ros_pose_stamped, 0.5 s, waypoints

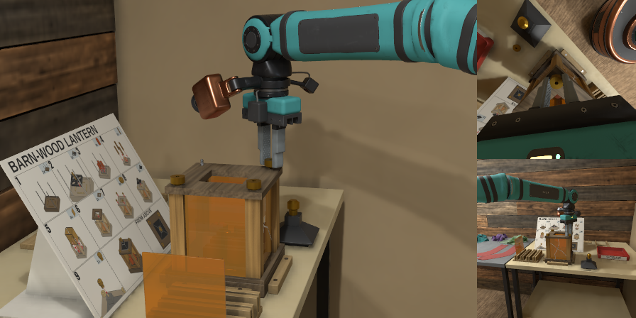R 617 -300 206, 0 0 -100, -91 42 0, 23. Camera 160 847 518, 40 -88 -24, -91 -41 -2
pose: {position: {x: 0.6174, y: -0.2998, z: 0.2064}, orientation: {x: 0.539, y: -0.842, z: 0.001, w: 0.000}}
gripper: {position: 0.0230}

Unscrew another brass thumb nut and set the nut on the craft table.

pose: {position: {x: 0.6183, y: -0.2994, z: 0.2059}, orientation: {x: 0.907, y: -0.421, z: 0.001, w: 0.000}}
gripper: {position: 0.0130}
